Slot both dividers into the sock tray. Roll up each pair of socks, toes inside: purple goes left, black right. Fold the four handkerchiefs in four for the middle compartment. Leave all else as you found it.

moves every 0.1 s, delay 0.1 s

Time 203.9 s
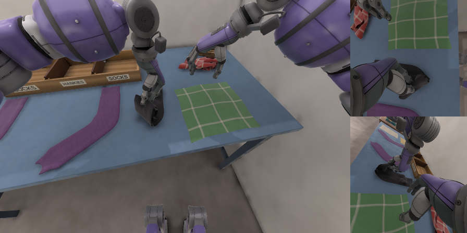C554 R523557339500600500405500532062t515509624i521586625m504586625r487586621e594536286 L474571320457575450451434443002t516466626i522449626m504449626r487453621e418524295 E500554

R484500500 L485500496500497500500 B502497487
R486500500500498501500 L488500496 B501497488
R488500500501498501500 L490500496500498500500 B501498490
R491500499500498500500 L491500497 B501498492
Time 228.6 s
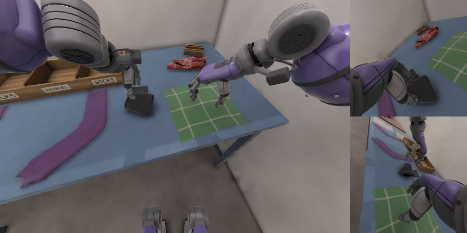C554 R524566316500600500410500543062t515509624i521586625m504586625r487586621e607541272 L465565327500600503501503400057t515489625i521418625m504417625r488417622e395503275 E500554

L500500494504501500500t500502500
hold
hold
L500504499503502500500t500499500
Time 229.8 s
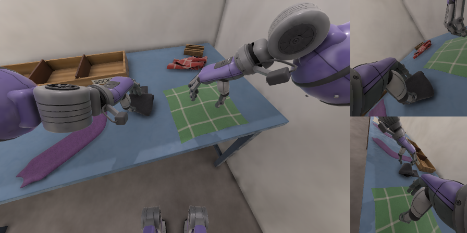C554 R524566316500600500410500543062t515509624i521586625m504586625r487586621e607541272 L464576324508593537481537409050t515484624i521420625m504419625r488419622e385520266 E500554

L500521503508501498500e501516502
L501518503506500498500e502513504
L501512503504500499500
L501506502
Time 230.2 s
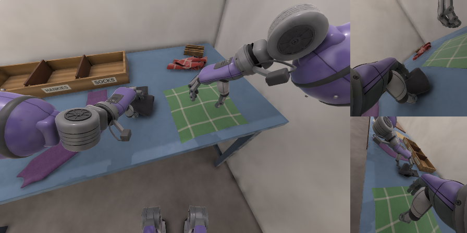C554 R524566316500600500410500543062t515509624i521586625m504586625r487586621e607541272 L464584325510589545481546413052t515487624i521420625m504419625r488419622e385526267 E500554

hold
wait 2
L500500501t500498500i500502500m500502500r500502500
Lt500497500m500501500r500506500
L500500502499500500500t500492500i500504500m500502500
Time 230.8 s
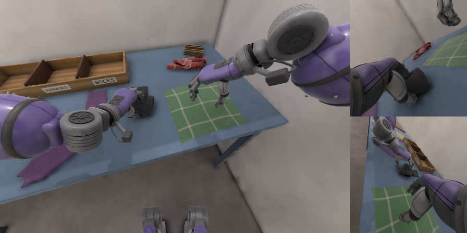C554 R524566316500600500410500543062t515509624i521586625m504586625r487586621e607541272 L464584325510589545481546414050t515485624i521421625m504420625r488421622e385526267 E500554

L501501502t500490499i500505500m500503500r500505500
L501501502499500500500t500499500i500502500m500502500r500502500
Lt500497500i500505500m500505500r500505500
L500500501499501501500t500498500i500505500m500505500r500505500
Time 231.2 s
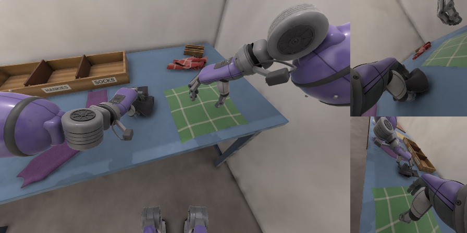C554 R524566316500600500410500543062t515509624i521586625m504586625r487586621e607541272 L465585326510589544481545413040t515479624i521425625m504423625r488426622e386526268 E500554

L500500502m500507500r500505500
L500501502499500500500t500496500i500505500r500505500
Li500505500m500505500r500506500
L500501501499500500500t500497500i500505500m500505500r500505500
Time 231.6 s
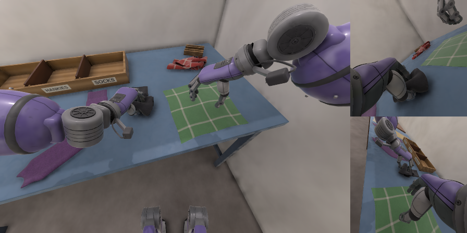C554 R524566316500600500410500543062t515509624i521586625m504586625r487586621e607541272 L465585327510590543480544412029t515475624i521432625m504430625r488433622e386525268 E500554

L501501502t500496500i500505500m500505500r500506500
L501501502499500500500t500496500i500505500m500505500
L500501501498500500500t500493500i500505500m500506500r500506500
L500501501t500495500i500506500m500506500
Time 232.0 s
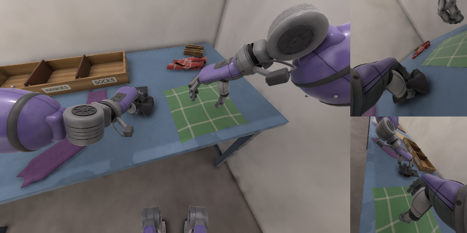C554 R524566316500600500410500543062t515509624i521586625m504586625r487586621e607541272 L465585327510591541480542412021t515472625i521436626m504436626r487439622e386525269 E500554

L500501502t500495500i500506500m500506500r500506499
L500501502499500501500t499493499i500507499m500507499r500507499
Li500508499m500507499
L500501501499500500500t499497499i500508499m500507499r500506500
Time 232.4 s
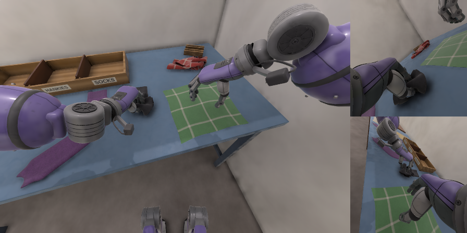C554 R524566316500600500410500543062t515509624i521586625m504586625r487586621e607541272 L465585328509591540479541411015t515471625i521440626m504441626r487444622e386525269 E500554

Lm500507499r500506500
Li500502499m500508499r500506499
Lm501508499r501506499
Lt500492498i500505498m501503498r501504499
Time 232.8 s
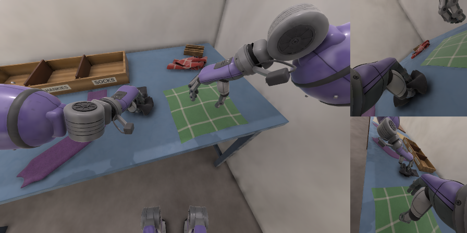C554 R524566316500600500410500543062t515509624i521586625m504586625r487586621e607541272 L465585328509591540480541411014t515473625i521443626m503445627r487450622e387524269 E500554

Lt500486497i499509498m501504497
Lt501481495i499512496m500506496
L500501501498499500500t501481495i499512496
L500498502494499501500
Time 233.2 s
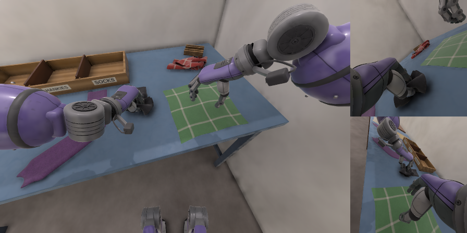C554 R524566316500600500410500543062t515509624i521586625m504586625r487586621e607541272 L465585328509591539480540411010t516470625i521445626m503446626r487451622e387524269 E500554

L500494503490498502500t501482495
L500491504487497503500m501507497
L500489505486497503500i499511496
Re500499500 L500488506486497503500i499512496e511474509
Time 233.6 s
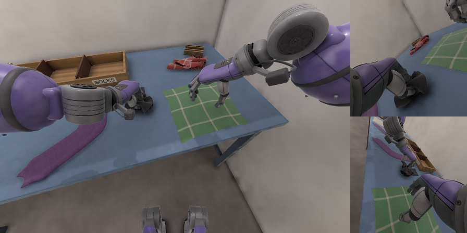C554 R524566316500600500410500543062t515509624i521586625m504586625r487586621e607541272 L465581329504597523482523404008t516469625i522446626m504446626r487451622e389517272 E500554

L501488507485497503500
L501490507485497502500t501482494
L501491507485497501500t501481494m501507497
L500491507486496502500e512492510
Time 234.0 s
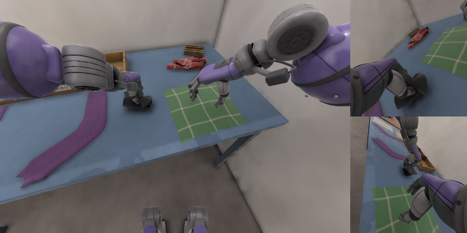C554 R524566316500600500410500543062t515509624i521586625m504586625r487586621e607541272 L465578331501600504485504401008t516470625i522447626m504447626r488452622e393509275 E500554

L500491508486496502500e511495510
L500493508485497502500
L500493509485497502500
L500495510485497501500
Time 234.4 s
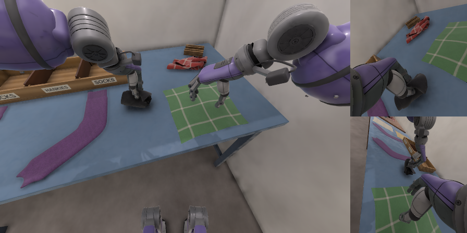C554 R524566316500600500410500543062t515509624i521586625m504586625r487586621e607541272 L465573334498598479491479403008t516470625i522447626m504447626r488452622e400505281 E500554

L500497511485496501500
L500497512485496501500
L500498511486497501500
L499499511487497501500
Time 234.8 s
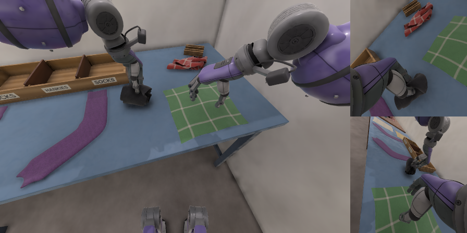C554 R524566316500600500410500543062t515509624i521586625m504586625r487586621e607541272 L465572338499591458497458409007t516470625i522447626m504448626r488452622e408505287 E500554

L499500509490498500500
L500500506492498500500
L500500504
hold
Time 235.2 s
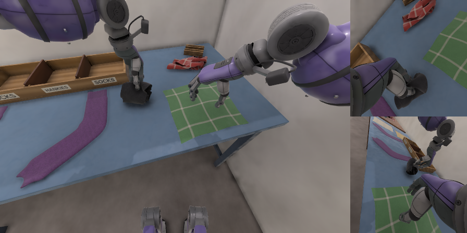C554 R524566316500600500410500543062t515509624i521586625m504586625r487586621e607541272 L465571341500585447499447415007t516470625i522447626m504448626r488452622e414507291 E500554

L499500500500500500500
hold
hold
hold
L500502503496500500500
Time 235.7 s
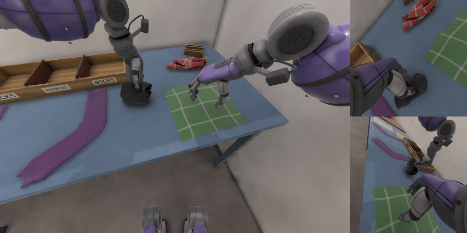C554 R524566316500600500410500543062t515509624i521586625m504586625r487586621e607541272 L465571341500585447499447415007t516470625i522447626m504448626r488452622e413507291 E500554

L499503505493499500500
L499505508490498500500
L498506510489498500500
L498508510488499501500
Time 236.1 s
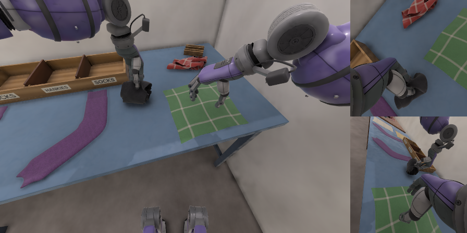C554 R524566316500600500410500543062t515509624i521586625m504586625r487586621e607541272 L464573343501578438501438422007t516470625i522447626m504448626r488452622e420511295 E500554

L498509510489499501500
L499510510491498500500
L499510508493499500500
L499509506494499500500
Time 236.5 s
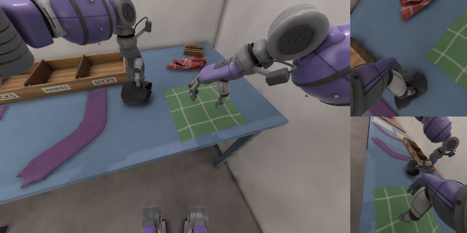C554 R524566316500600500410500543062t515509624i521586625m504586625r487586621e607541272 L463576347502568426503426432007t516470625i522447626m504448626r488452622e432517300 E500554

L499506504496499500500
hold
hold
hold
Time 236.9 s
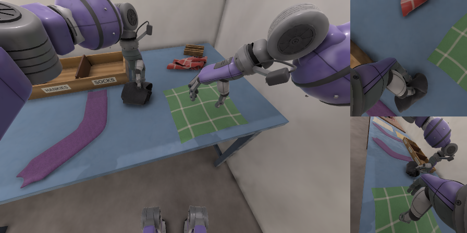C554 R524566316500600500410500543062t515509624i521586625m504586625r487586621e607541272 L463578348503564423503423436007t516470625i522447626m504448626r488452622e435520301 E500554

hold
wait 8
L500500500501500500500m500505498
L501499501502500500500t500485496i499505497m500502498r500497500
L500499502502500500500t500493498i499496499m500495499r499489501
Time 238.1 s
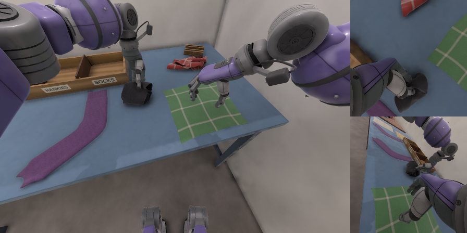C554 R524566316500600500410500543062t515509624i521586625m504586625r487586621e607541272 L463578349503565424503424435007t516470625i522447626m504448626r488452622e434519301 E500554

L500499502502500500500t499494499i499495499r500492500
L500499502503500500500t499500499i499491500m500490500r500491499
L500499502503500500500t499499500i499495500m500495500e496494498
L500499502502500500500t500505500i500491500m500490500r500491500
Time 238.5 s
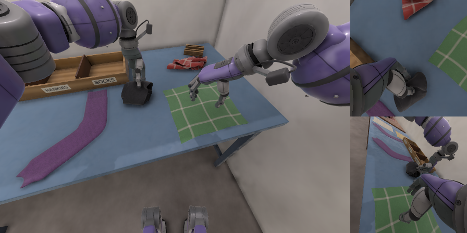C554 R524566316500600500410500543062t515509624i521586625m504586625r487586621e607541272 L463578350503568427503427432016t515469625i521438625m504437625r487440621e433518300 E500554

L500499501502500500500t500507500r500491500
L500499501i500496500m500496500
Lt500503500r500497500
Lm500501500
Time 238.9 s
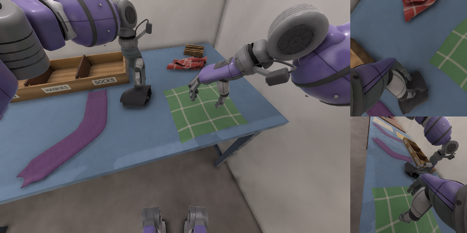C554 R524566316500600500410500543062t515509624i521586625m504586625r487586621e607541272 L463578350503570428503428431028t515475625i521432625m504431625r487432621e432517300 E500554

Lt500499500
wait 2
L500495504503500500500t500502500i500499500m500498500r500498500
L499488508506500500500i500498500
L499480510509500500500t500505500i500495500m500495500r500495500
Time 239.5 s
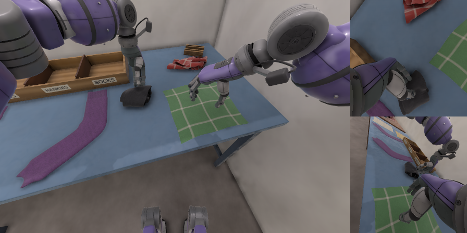C554 R524566316500600500410500543062t515509624i521586625m504586625r487586621e607541272 L463575352503572431503431428030t515476625i521431625m504431625r487430622e432515300 E500554

L499477509511500500500t500502500i500498500m500498500r500498500
L499482505511500500500t500506500i500494500m500494500r500494500
L499487501511499500500t500502500i500499500m500498500r500499500
L499490497511499501500t500507500i500494500m500494500r500494500e480484489
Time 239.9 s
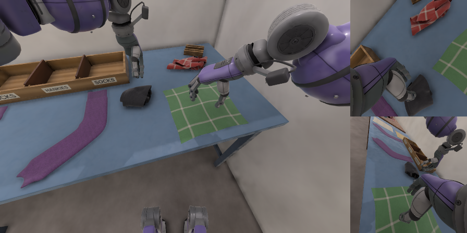C554 R524566316500600500410500543062t515509624i521586625m504586625r487586621e607541272 L463568355503582442503442418039t515480625i521426626m504426625r487425622e427510298 E500554

L499490496511499501500t500502500i500499500m500499500r500499500e480484487
L500490494510499500500t500506500i500494500m500494500r500494500e482486488
L500491494510499500500t500501500i500499500m500499500r500498500
L499492493510499500500t501506500i500493500m500494500r500493500
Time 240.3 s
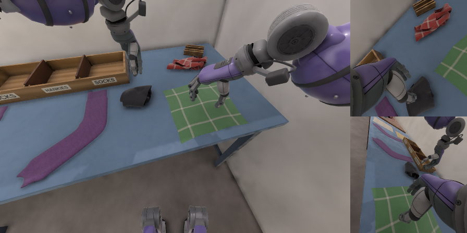C554 R524566316500600500410500543062t515509624i521586625m504586625r487586621e607541272 L462564353503591459505459409049t514485625i521421626m504421625r487420622e416502291 E500554

L499494492510499500500t501502500i500498500m500499500r500499500
L499495493510499501500t500507500i500494500m500494500r500494500
L500496493509499501500t500502500i500499500m500498500r500499500
L500497492508499501500t500507500i500494500m500493500r500493500
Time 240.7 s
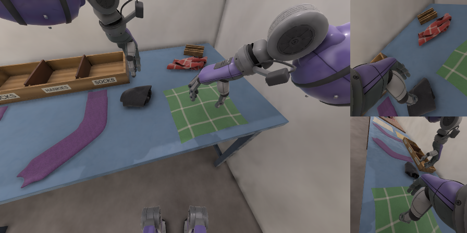C554 R524566316500600500410500543062t515509624i521586625m504586625r487586621e607541272 L462562351502596471507471404058t515490625i521417626m504417625r487416622e411500287 E500554

L500498491508499501500t500502500i500497500m500497500r500498500
L500498491508499501500t500507500i500493500m500493500r500493500e487504492
L499500491508499501500t500503500i500497500m500497500r500497500
L499501491508499500500t500508500i500493500m500493500r500492500
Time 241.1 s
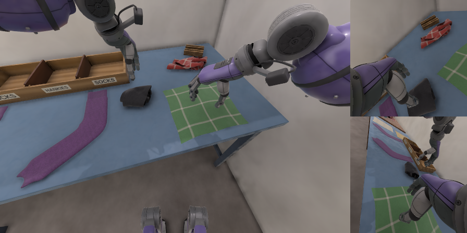C554 R524566316500600500410500543062t515509624i521586625m504586625r487586621e607541272 L462561347501599485509485401071t515496625i521410626m504410625r487409622e405500283 E500554

L500500490508499500500t500504500i500496500m500497500r500496500
L500501490507499501500t500508500i500492500m500492500r500492500
L500501492506499501500t500504500i500496500m500496500r500496500e493505496
L500500494505499500500t500508499i500493499m500492500r500492500
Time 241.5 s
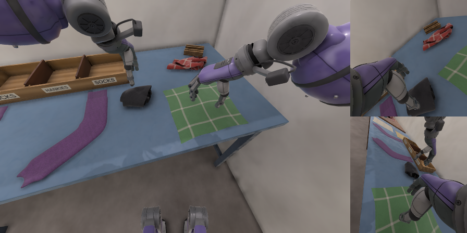C554 R524566316500600500410500543062t515509624i521586625m504586625r487586621e607541272 L462561344501600497510497401087t515504625i521402626m504403626r487402622e401501280 E500554

L500500496504500500500t500508498i500492498m500491499r500492500
L500500498m500492500
hold
Li500499500
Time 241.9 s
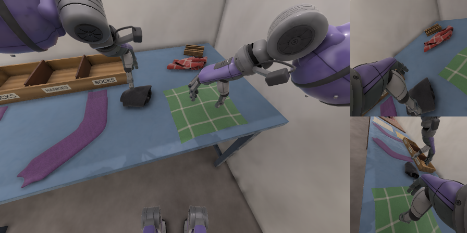C554 R524566316500600500410500543062t515509624i521586625m504586625r487586621e607541272 L462562343501600501510501401096t515512623i521394624m504393625r487394622e400502279 E500554

hold
hold
hold
L500507499
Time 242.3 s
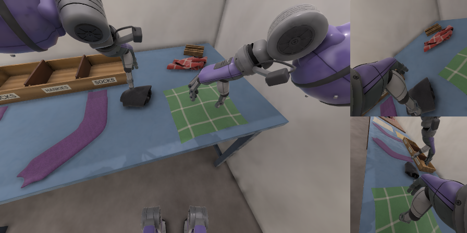C554 R524566316500600500410500543062t515509624i521586625m504586625r487586621e607541272 L462562343501600500510500401096t515512623i521394624m504393626r487394622e400502279 E500554

L500514499
L499522499
L498526499
L498529499500499501500
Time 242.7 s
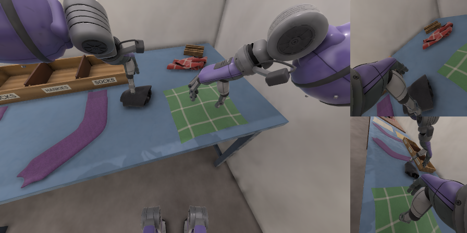C554 R524566316500600500410500543062t515509624i521586625m504586625r487586621e607541272 L461570342501600500510500401096t515512623i521394624m504393626r487394622e399506280 E500554

L499528499e502509505
L499528499
L498527499
L498521499
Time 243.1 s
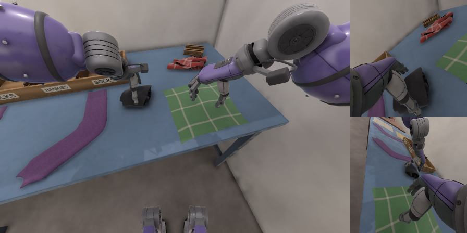C554 R524566316500600500410500543062t515509624i521586625m504586625r487586621e607541272 L461582342500600500511500401096t515512623i521394624m504393626r487394622e400511282 E500554

L499513500
L500506500
hold
hold
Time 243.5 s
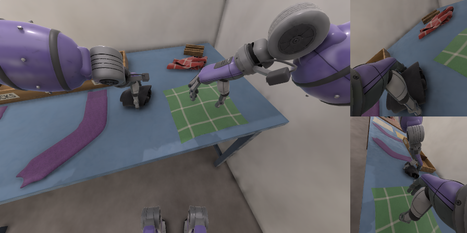C554 R524566316500600500410500543062t515509624i521586625m504586625r487586621e607541272 L461586341500600500511500401096t515512623i521394624m504393626r487394622e400513283 E500554

hold
Lt500498501i500503501m500503500r500502500
hold
Lt500495501i500504501m500505500r500504500
Lt500499501i500503501m500501500
Lt500494502i500506501m500502500r500507500
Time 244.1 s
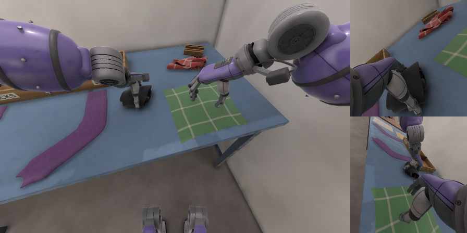C554 R524566316500600500410500543062t515509624i521586625m504586625r487586621e607541272 L461586341500600500511500401096t515510624i521397625m504397626r487396622e400513283 E500554

Lt500499501i500501500m500500499r500503500
Lt500495501i500502500m500501500r500504500
Lt500494501i500502500m500502500
hold
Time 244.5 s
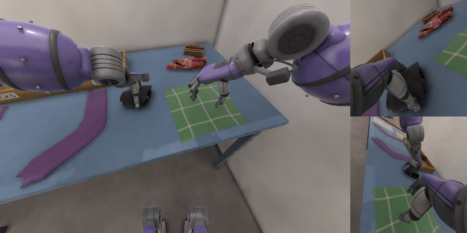C554 R524566316500600500410500543062t515509624i521586625m504586625r487586621e607541272 L461586341500600500511500401092t515506625i521401626m504398625r487402622e400513283 E500554

Lt500496501
Lm500501500r500501500
Lt500499500
hold
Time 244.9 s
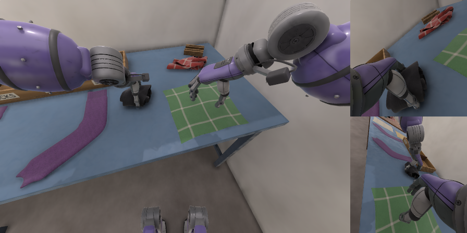C554 R524566316500600500410500543062t515509624i521586625m504586625r487586621e607541272 L461586341500600500511500401083t515500626i521404626m504400625r487404622e400513283 E500554

L500500501499500500500t500499500i500501500m500501500r500501500
hold
Lt500499500i500501500m500501500r500501500
Lm500501500r500501500
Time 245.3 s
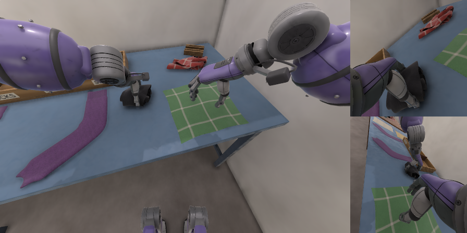C554 R524566316500600500410500543062t515509624i521586625m504586625r487586621e607541272 L461586342500600499511499401080t515498626i521405626m504402625r487405622e400513283 E500554

hold
Lt500499500i500501500m500501500r500501500
hold
Lm500501500r500501500
hold
Lm500501500r500501500
Lt500499499i500501500
hold
Lm500501500r500501500
Lt500498500i500502500m500502500r500502500
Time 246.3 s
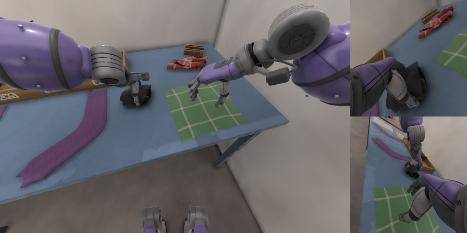C554 R524566316500600500410500543062t515509624i521586625m504586625r487586621e607541272 L461586342500600499511499401075t515496625i521408626m504404625r487408622e400513283 E500554

Lt500497500m500503500r500503500
Li500502500
Lt500497500i500502500m500502500r500502500
Li500503500m500502500r500502500
Lt500498500m500502500r500502500
Lt500498500i500502500m500502500r500503500
Lt500497500i500502500m500502500
Lm500502500r500502500
Li500502500m500502500r500502500
Lt500498499i500502499m500502500r500502500
Lt500498499m500502500r500502500
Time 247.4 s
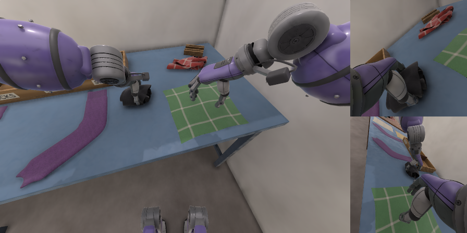C554 R524566316500600500410500543062t515509624i521586625m504586625r487586621e607541272 L461586342500600499511499401063t515490625i521414626m504410625r487414622e400513283 E500554

Lt500496500i500503500m500503500r500503500
Lt500495500i500505500m500505500r500505500
Lt500491499i500507500m500506500r500505500
Lt500488498i500508499m500506499r500504500
Lt500488498i500509499m500507499r500505500
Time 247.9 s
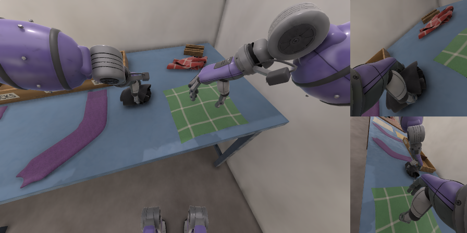C554 R524566316500600500410500543062t515509624i521586625m504586625r487586621e607541272 L461586342500600499511499401046t515481624i521422625m504417625r487420622e400513283 E500554

Lt500489498i500508499m500507499r500506500
Li500507500m500506500r500507500
Lt500497500i500504500m500505500r500506500
Lt500501501r500505500
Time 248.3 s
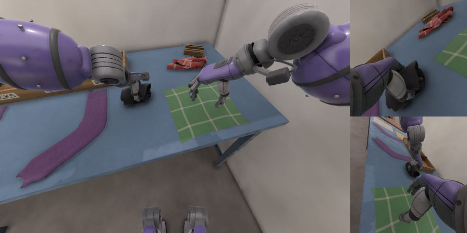C554 R524566316500600500410500543062t515509624i521586625m504586625r487586621e607541272 L461586342500600499511499401030t515472622i521429625m504425624r487427622e400513283 E500554

Lm500502500r500505500
Lt500502501m500501501
Lm500501501
Lt500501500r500502500
Lm500501500
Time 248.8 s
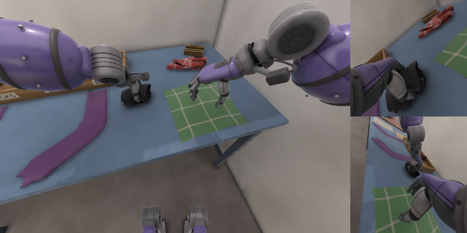C554 R524566316500600500410500543062t515509624i521586625m504586625r487586621e607541272 L461586342500600499511499401032t515476624i521430625m504428625r487433622e400513283 E500554

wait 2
L500493500
L500486501t500502501i500498501r500496499
L499479501t500496500i500501500m500501500r500500499e497488495
L498475502t500490498i500505499m500503499e497485494
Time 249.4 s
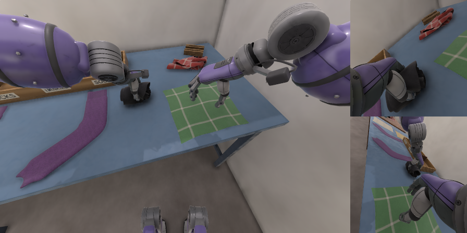C554 R524566316500600500410500543062t515509624i521586625m504586625r487586621e607541272 L461583342500600500511500401033t515477624i521429625m504428625r487432622e400512282 E500554

L498472503t501485497i500508499m500505499r500503500e497487494
L496473504500500500500t500490498r500503500e496489493
L494473506t500496500i500503500r500503500e495489492
L491475508t500499500r500504500e496490493
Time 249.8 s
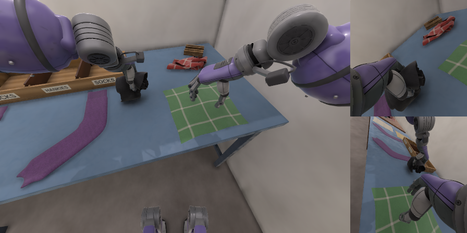C554 R524566316500600500410500543062t515509624i521586625m504586625r487586621e607541272 L459570343500600500511500401021t516468623i521433625m504432624r487433621e398505279 E500554

L489477510500499500500t500499500i500502500e497491494
L488479511t500499500i500501500r500503500e498493495
L487481512t499500500m500501501
L488483511
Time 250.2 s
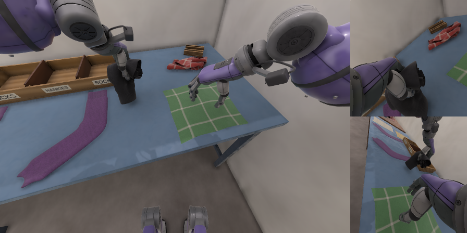C554 R524567316500600500410500543062t515509624i521586625m504586625r487586621e607541272 L455562347500600500512500401023t516470624i521433625m504432624r487436622e398503277 E500554

L491487508501499500500e498503499
L494490505t500499500e498505500
L496495503e498505500
Lt500499500r500502500e500500500
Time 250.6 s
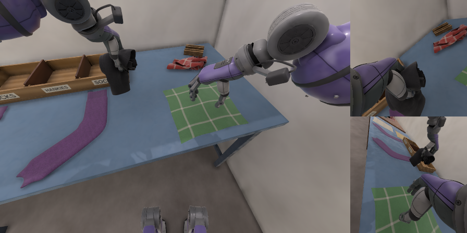C554 R524566316500600500410500543062t515509624i521586625m504586625r487586621e607541272 L451555351500600500513500401025t515472624i521433625m504433625r487437622e396504276 E500554

hold
hold
hold
hold
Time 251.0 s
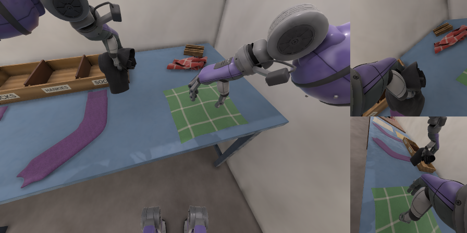C554 R524566316500600500410500543062t515509624i521586625m504586625r487586621e607541272 L450555351500600500513500401025t515473624i521433625m504433625r487438622e396503276 E500554

hold
hold
hold
hold
